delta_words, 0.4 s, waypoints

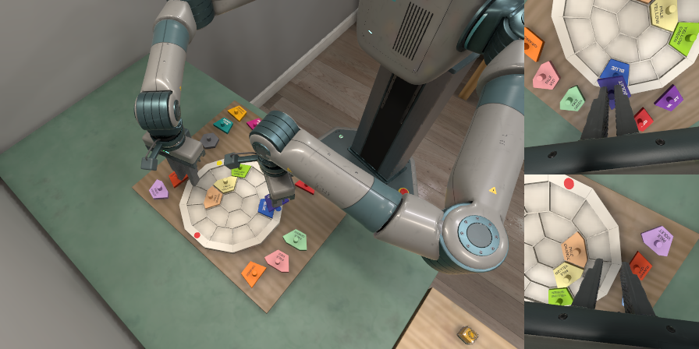R -216 735 416, 0 100 0, -90 0 43, 29. L 10 721 343, 1 100 1, -25 0 97, 10. Base. Camera 808, -3 87 50, 100 3 0

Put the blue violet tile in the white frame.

R left 41 down 10 away 33 ccw 24 L left 41 down 16 near 39 tipnear 1 ccw 19 tipleft 1 close 10 B501500500
